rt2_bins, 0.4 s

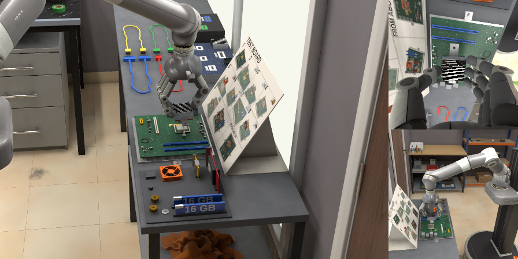R 669 177 123, 0 -1 -100, -100 1 0, 52, tips 0 -38 175, 30 37 178, 0 37 178, -30 37 178. Camera 272 -1519 1106, 21 83 -52, 97 -23 3

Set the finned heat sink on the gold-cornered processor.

0 131 144 106 129 128 116 192 128 128 128 128 128 128 128 128 128 128 128 128
